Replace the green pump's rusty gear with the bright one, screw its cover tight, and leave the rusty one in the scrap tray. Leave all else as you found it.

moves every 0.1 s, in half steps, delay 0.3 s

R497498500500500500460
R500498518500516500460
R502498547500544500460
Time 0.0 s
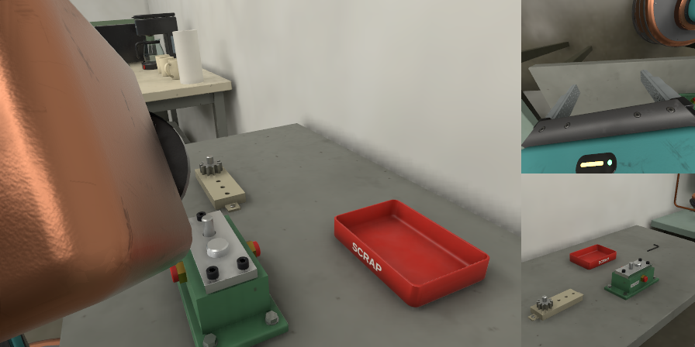C525 R466542245500600500446500584110

R505498581500574500460
R510496607499600499462
R513498623499614499500
R514498630499622499500
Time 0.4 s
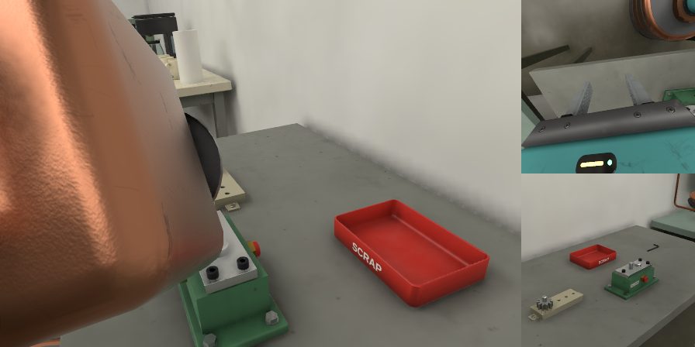C525 R467542249500600500456500590051

R512500634501624499500
R512498634500626497500
R512498634501626499500
R511498632500626500500
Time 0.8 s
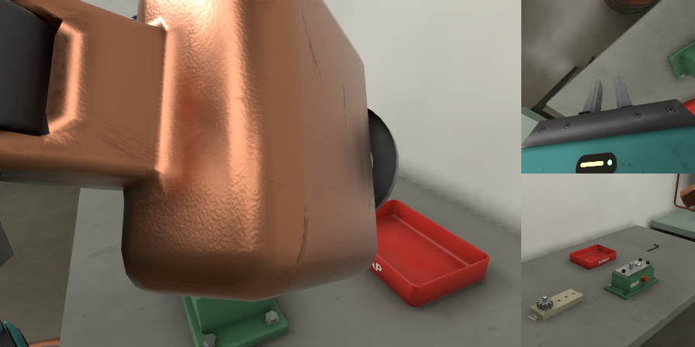C525 R469542267499600499515501599022

R513498631500624500500
R511498630500624500500
R511498630499622499500
R511498630500622497500
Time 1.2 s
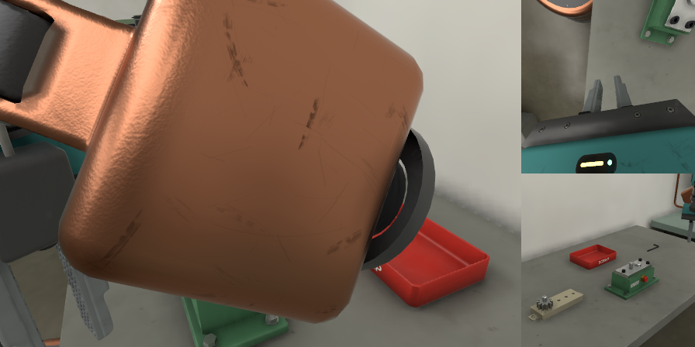C525 R472542288500600500573501568022

R513500628501622499500
R513498628501622499500
R513498628503622500500
R513498628501620501500
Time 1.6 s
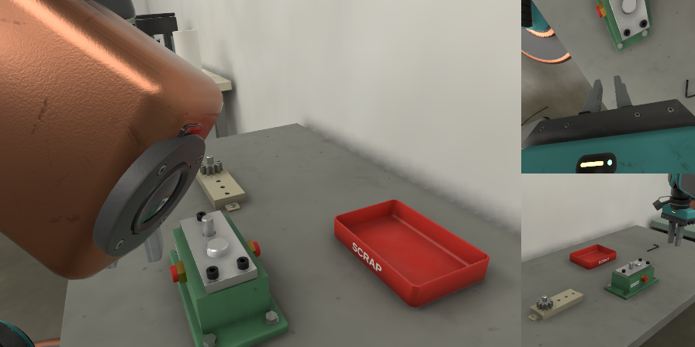C525 R474542308500600499600500509022

R513500628501620501500
R513504628500620500500
R513510625501620499500
R509522610501606499500
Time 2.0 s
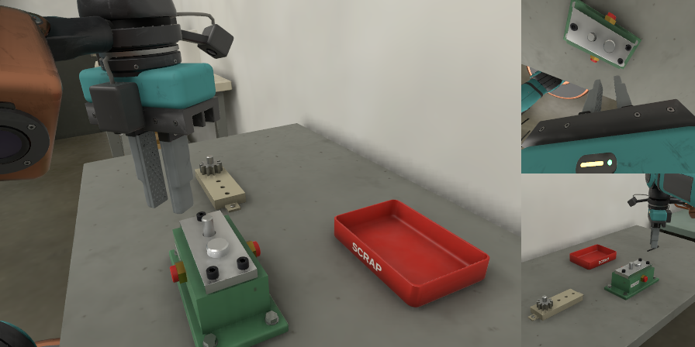C525 R477542328500600499585500447022

R508536587503588500500
R504536555503558500500
R503526530503532500500
hold
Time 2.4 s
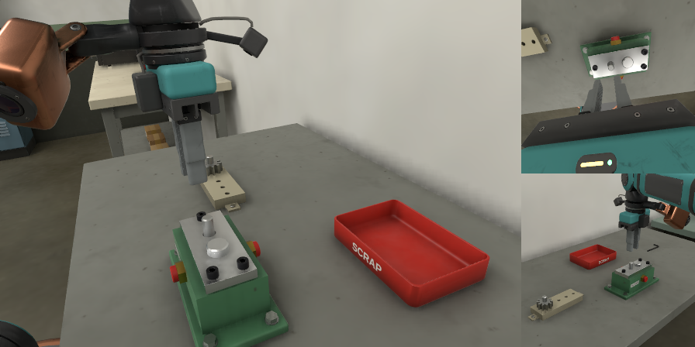C525 R479544346500600499538499408022

hold
hold
hold
hold
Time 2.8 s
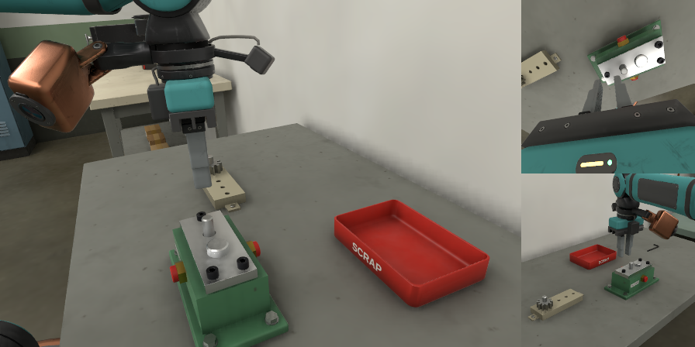C525 R479548352500600500520500402022

hold
hold
R496496498
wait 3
R493520501
R487544504
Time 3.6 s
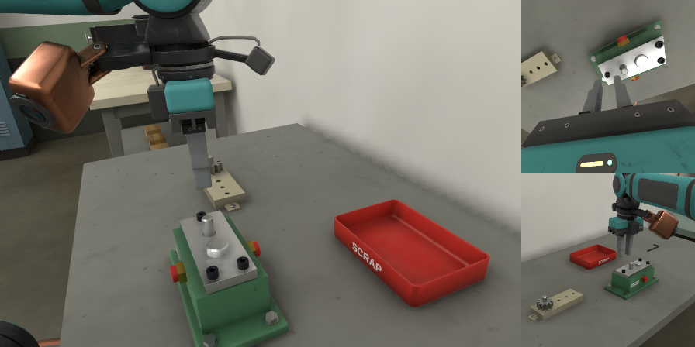C525 R479548352500600500520500402022

R484560503
R486560505
R489552502
R493540501
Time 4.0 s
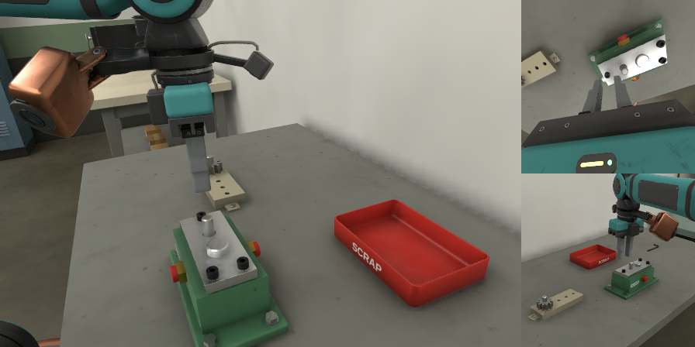C525 R479551352500600500520500402022

hold
R497512500
hold
hold
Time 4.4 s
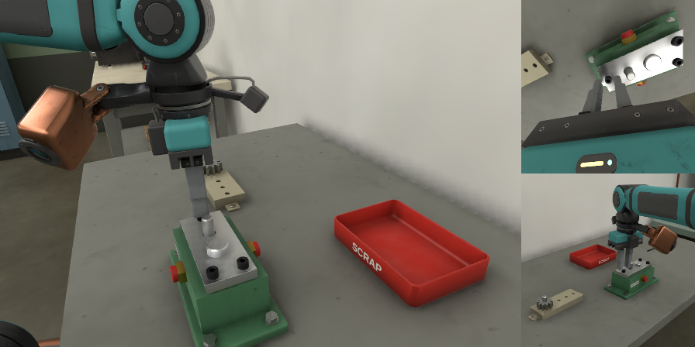C525 R477560352500600500520500402022

hold
hold
R497498500500500500478
hold
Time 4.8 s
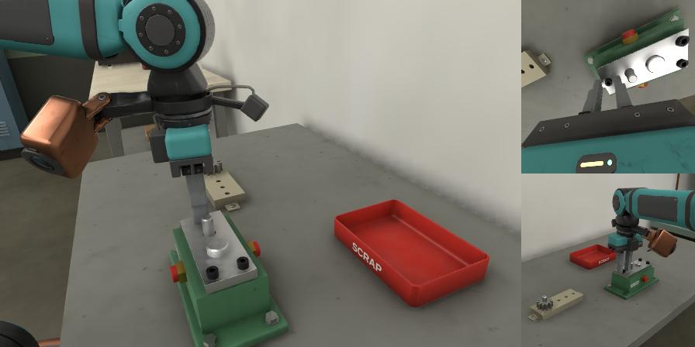C525 R477562352500600500520500402022

hold
hold
R499498501500476500500
R499498501500430500500
R499498501500388500500
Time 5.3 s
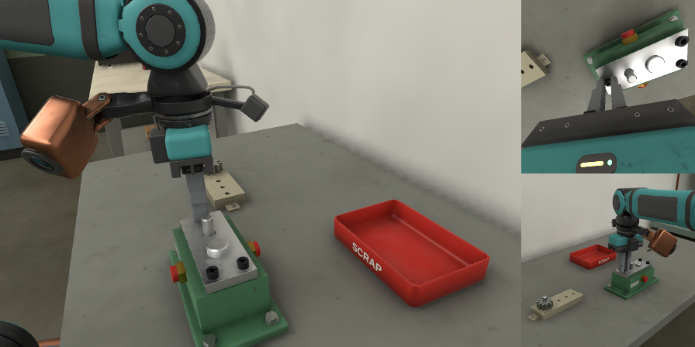C525 R477562352500600500520500402011

R499498501500362500500
R497496500500350500500
R497496500500346500500
R497496500500344500500
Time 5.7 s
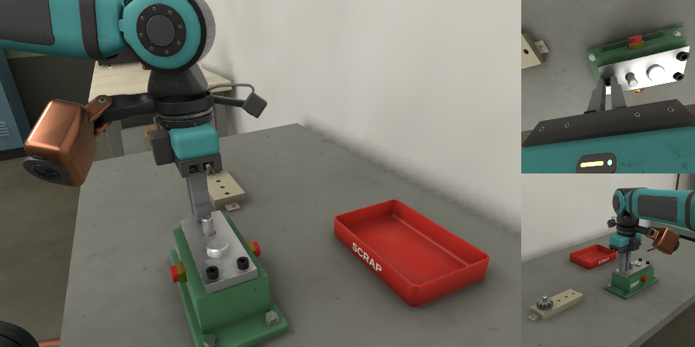C525 R477562352500600500545500411011

R499496501501344499500
R499496501501344499500
R499496501501344499500
R499496501501344499500
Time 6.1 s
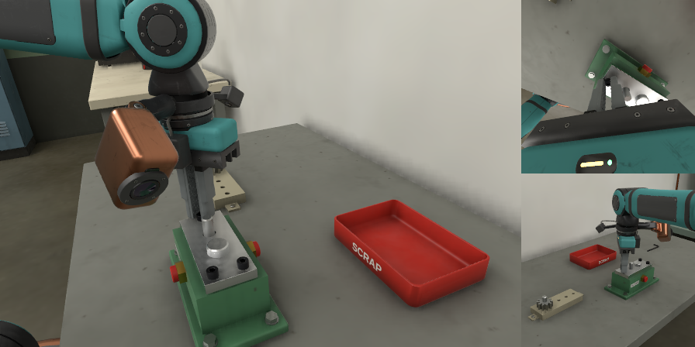C525 R477562352499600500596501472011

R499496501501346499500
R499496501501346499500
R499496501501346499500
R499496501503344500500
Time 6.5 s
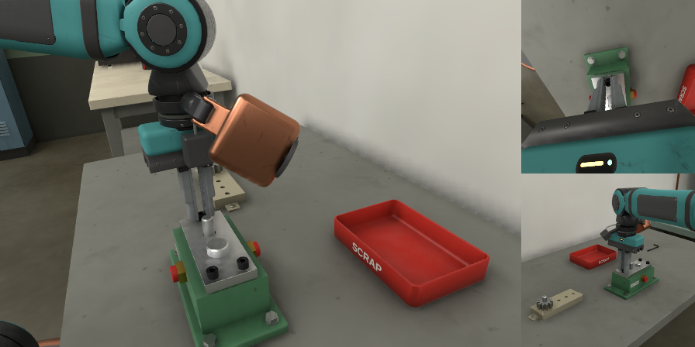C525 R477562352500600499585501553011

R499496501503344500500
R499496501503344500500
R499496501503344500500
R499496501503346500500
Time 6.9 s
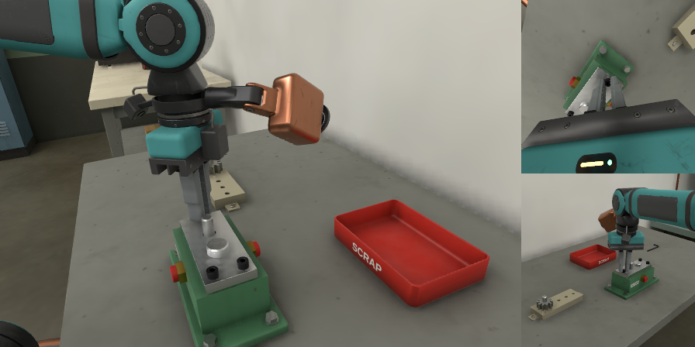C525 R477561352500600499519501598011

R499498501501346501500
R499498501500346500500
R499498501500344500500
R499498501501344501500
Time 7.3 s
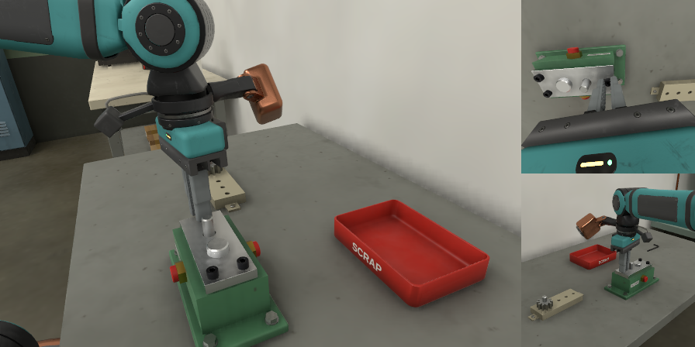C525 R477561352500600500439500579011

R499498501501344501500
R499498501501344501500
R499498501501346501500
R499498501500346500500
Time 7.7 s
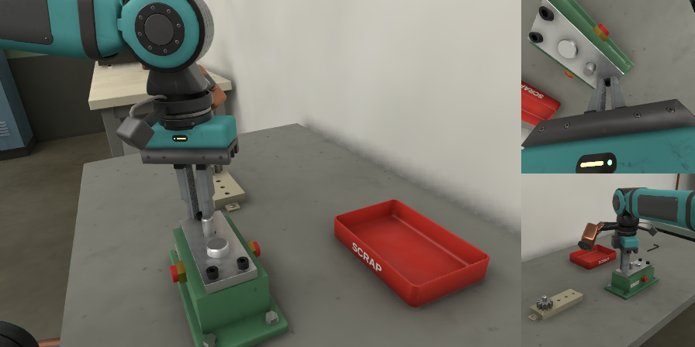C525 R477561352500600500400500508011

R499498501500346500500
R499498501500370500500
R499498501500414500500
R499498501500456500500
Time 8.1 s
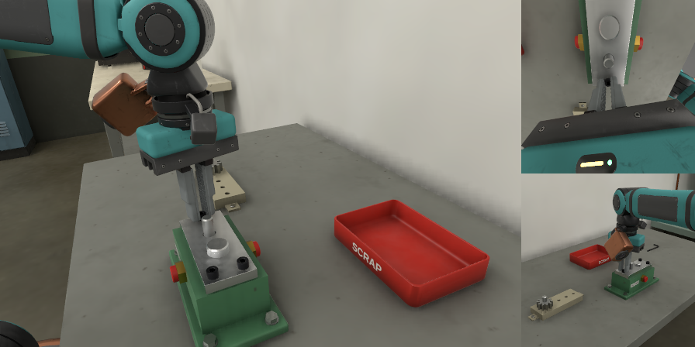C525 R477561352500600500427500432011

hold
hold
hold
hold
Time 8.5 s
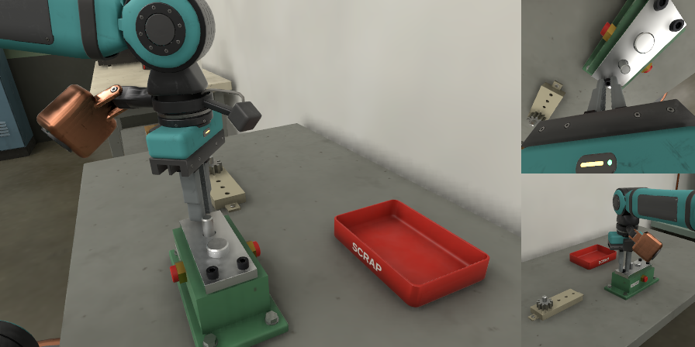C525 R477561352500600500475500403011

R499498501500500500510
R499498501500502500508
hold
hold
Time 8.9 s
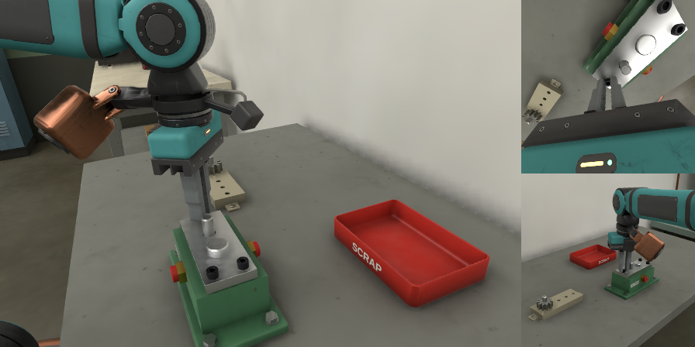C525 R477561352500600500477500403011

R497498500500524500500
R497498500500566500500
R497498500500608500500
R497498500500634500500
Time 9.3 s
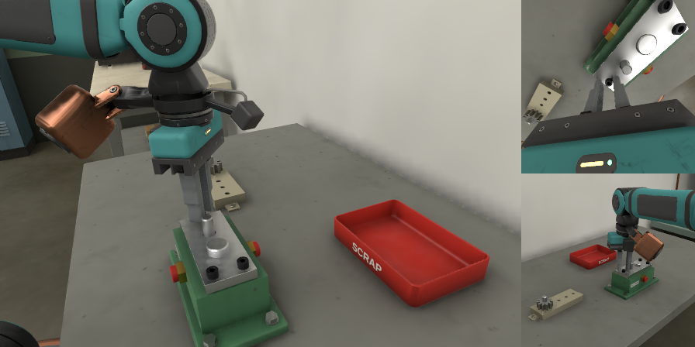C525 R477561352500600500477500403019

R499498499500644500500
R499498499501648499500
R499498499501650499500
R497498500501650499500
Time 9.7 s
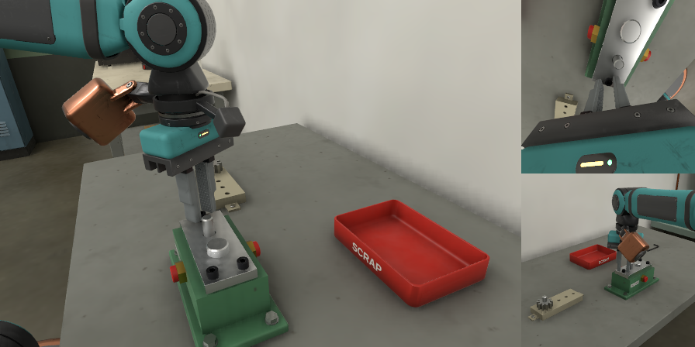C525 R477561352499600500437500422019

R497498500500650500500
R497498500500650500500
R497498500499650499500
R497498500499650499500
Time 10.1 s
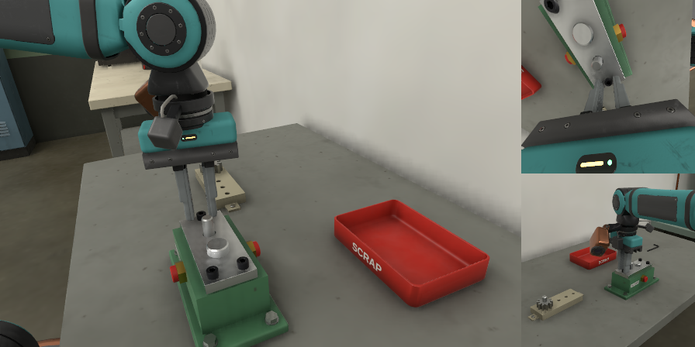C525 R477561352500600500400500491019

R497498500499648499500
R499498499499648499500
R499498499499648499500
R499496499499650499500
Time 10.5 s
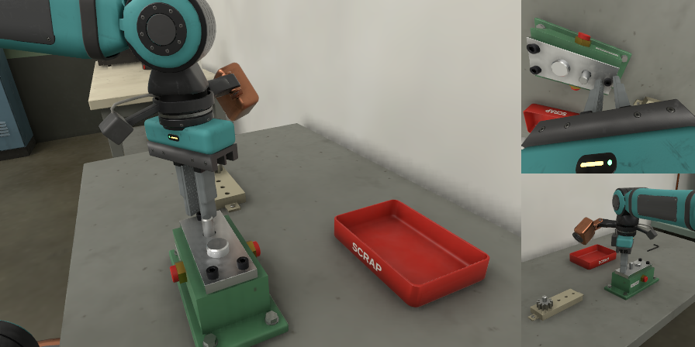C525 R477561352500600500425500566019

R497496500500650497500
R499498501499650499500
R499498501500650500500
R499498501500650500500
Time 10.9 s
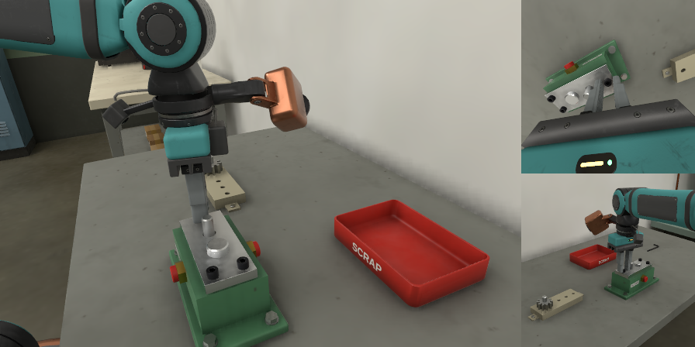C525 R477561352500600500495500600019

R499498499500650500500
R497498500499650499500
R497498500499650501500
R497498500499648501500
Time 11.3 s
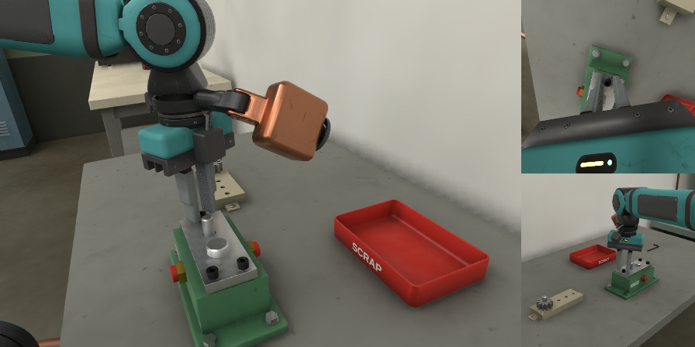C525 R477561352500600500569500573019

R499498499500648500500
R499498499500650500500
R497498500500626500500
R497498500500584500500
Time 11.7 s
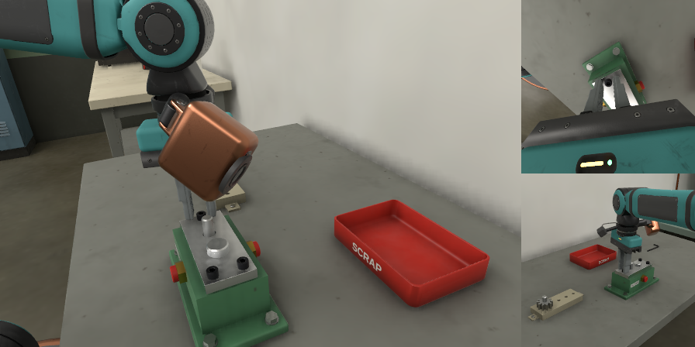C525 R477561352500600500600500501019

hold
hold
R500498500500504500481
hold
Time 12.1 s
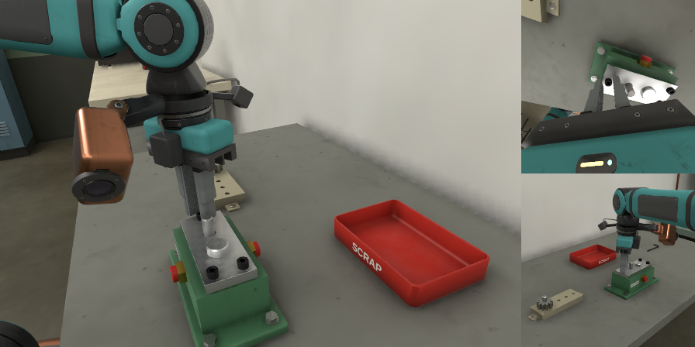C525 R477561352500600500577500436019

hold
hold
R497498500500476500500
R497498500500432500500
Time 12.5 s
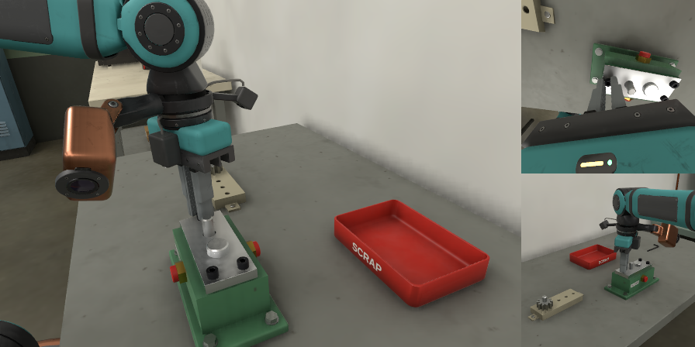C525 R477561352500600500573500431011

R497498500500392500500
R497498500500366500500
R497498500500356500500
R497498500500352500500
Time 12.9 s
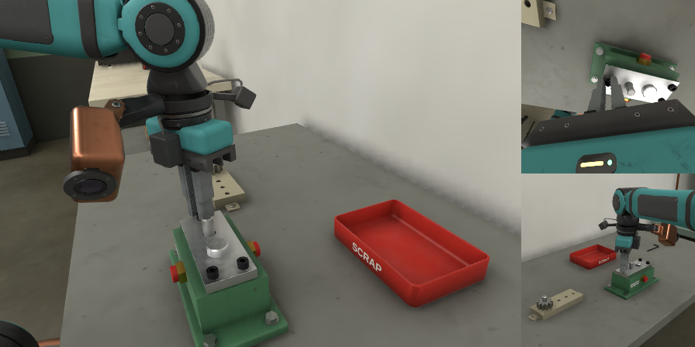C525 R477561352500600500580500440011

R499498501500352500500
R499498501500352500500
R499498501500352500500
R499498501501350499500
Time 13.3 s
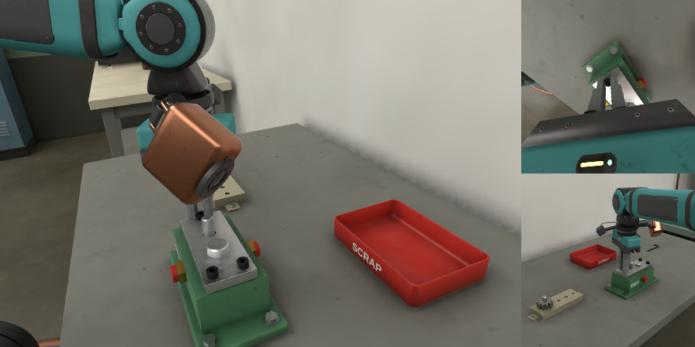C525 R477561352500600500600500509011

R499498501501350499500
R499498501503350500500
R499498501503350500500
R499498501503350500500
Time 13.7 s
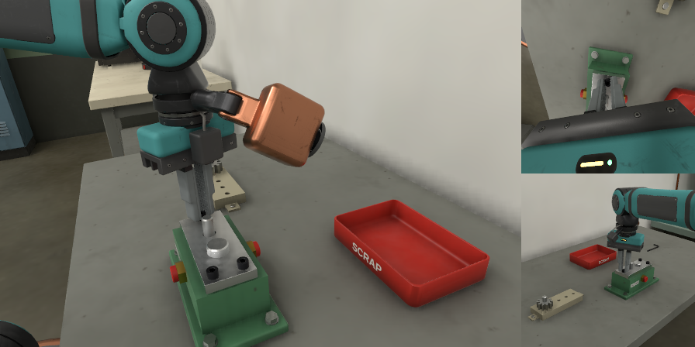C525 R477561352500600499563501578011

R499498501503350500500
R499498501503350500500
R499498501503350500500
R499498501501350501500
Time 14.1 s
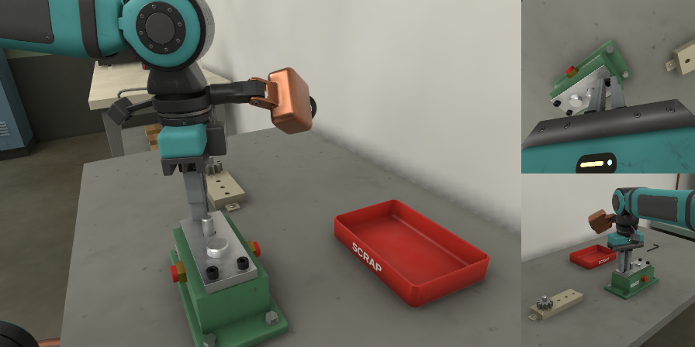C525 R477561352500600499487501599011

R499498501501352501500
R499498501501352501500
R499498501501352501500
R499498501501350501500
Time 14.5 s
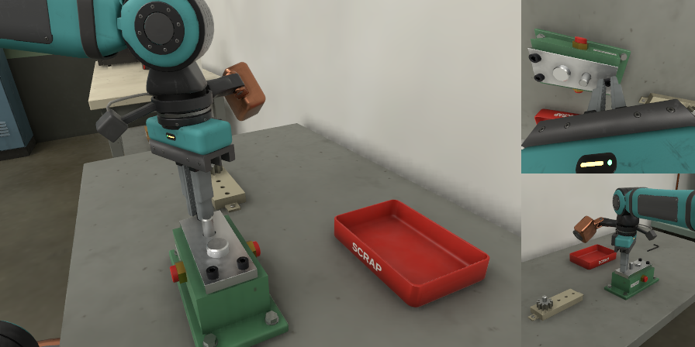C525 R477561352500600500419501559011

R499498501501350501500
R499498501500350500500
R499498501500350500500
R499498501500350500500
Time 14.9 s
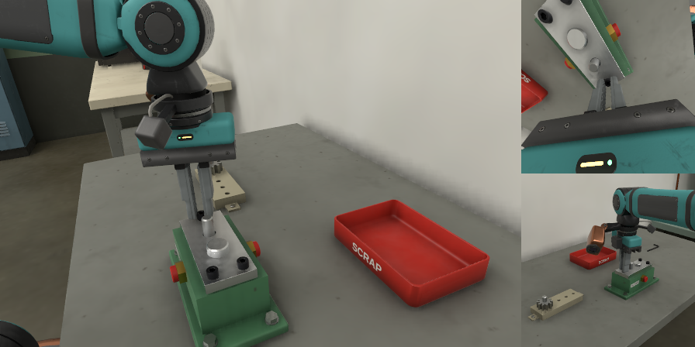C525 R477561352500600500401500483011

R499498501500374500500
R499498501500418500500
hold
R499498501500484500500
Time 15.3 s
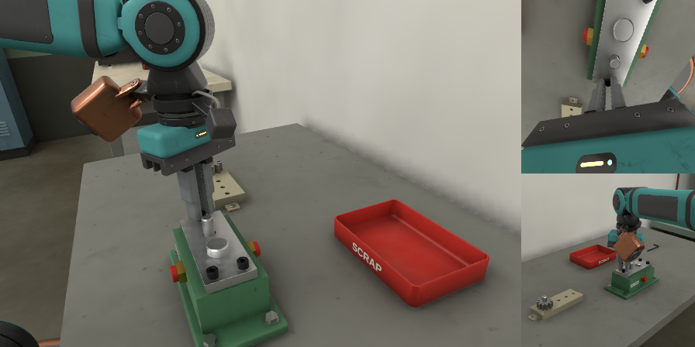C525 R477561352500600500444500417011

hold
hold
hold
hold
